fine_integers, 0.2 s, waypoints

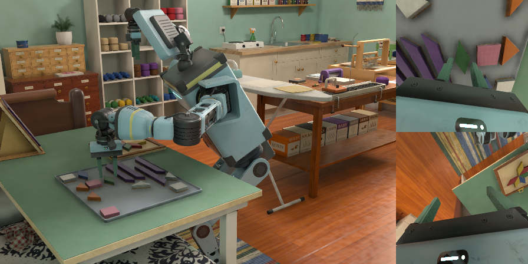R 293 -403 1196, 0 0 -100, 0 100 0, 110. L 534 354 858, 0 0 -100, 100 -5 0, 41. Base. Camera 646 1889 1455, -28 -92 -28, -96 29 -1
29281,-40279,119582,-4,31402,3,11000,53429,35433,85786,-22781,-21591,-32,4074,0,0,0

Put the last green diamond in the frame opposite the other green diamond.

29279,-40284,119587,-4,31401,3,11000,53418,35431,84633,-22780,-21600,-45,4074,1,5,0
